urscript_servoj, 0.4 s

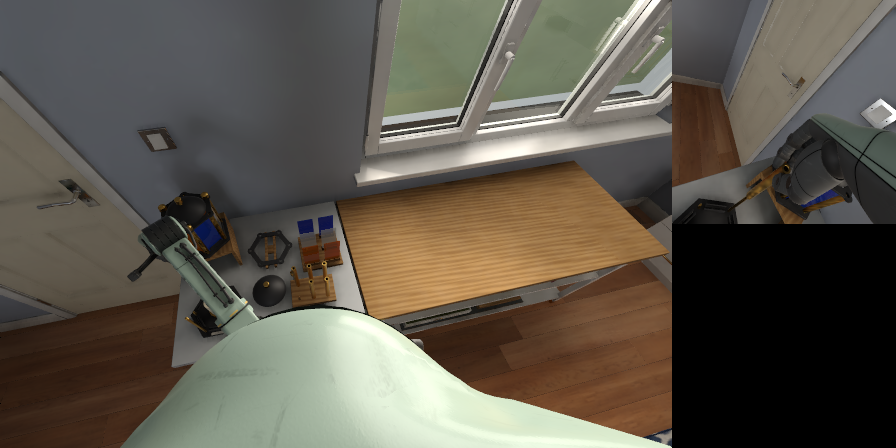R joints -36 20 96 5 -76 -5, 568 405 1062, 3 5 -100, 74 67 6, 7, tips 19 43 148, 31 69 150, 8 69 150, -13 51 68. Torso joints 818. Base. Camera 101 -13 1787, 56 -10 -82, -18 -98 0
servoj([-0.6345, 0.3567, 1.6791, 0.0830, -1.3346, -0.0899])
rq_move(240)
set_thumb([0.019, 0.043, 0.148])
set_index([0.031, 0.069, 0.150])
set_middle([0.008, 0.069, 0.150])
set_ring([-0.013, 0.051, 0.068])
set_torso([0.818])
set_base([0.000, 0.000, 0.0000])

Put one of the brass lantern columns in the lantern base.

servoj([-0.6347, 0.3495, 1.6586, 0.0833, -1.3070, -0.0922])
rq_move(255)
set_thumb([0.021, 0.055, 0.145])
set_index([0.029, 0.061, 0.147])
set_middle([0.008, 0.063, 0.147])
set_ring([-0.013, 0.052, 0.068])
set_base([0.000, 0.000, 0.0001])
